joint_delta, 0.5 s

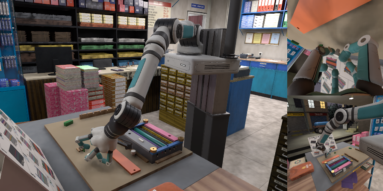R joints -44 81 55 -52 56 52, 652 349 49, 47 -46 -75, 83 52 20, 24, tips 0 -15 146, 25 -8 109, 10 15 146, -16 22 109, -26 -8 109. Torso joints 886. Base. Camera 689 1080 485, -30 -91 -27, -95 31 2

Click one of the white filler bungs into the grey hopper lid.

R500518482500499500485t500503498i500500501m498496498r500500500l500500500 B500500500
